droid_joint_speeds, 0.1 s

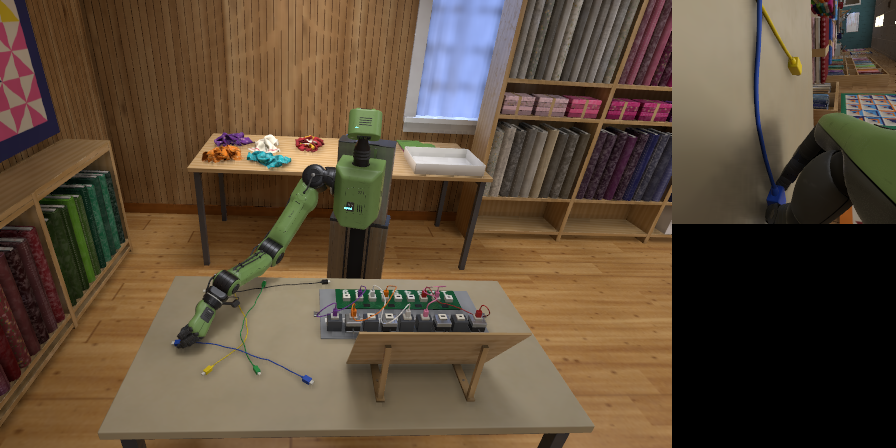R joints 34 21 69 -48 -43, 701 -427 853, 29 -71 -64, 92 38 0, 7, tips 15 30 125, 16 60 126, 7 43 74, -10 40 66. Torso joints 650. Base. Camera 1527 187 1801, -87 -16 -47, -21 98 6

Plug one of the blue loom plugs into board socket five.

[0.00, 0.00, 0.00, 0.00, 0.00, 1.00, 0.000, 0.051, -0.008, 0.010, -0.044, -0.008, 0.000, 0.000, -0.030, 0.000, 0.006, -0.015, 0.000, 0.000, 0.000, 0.00]
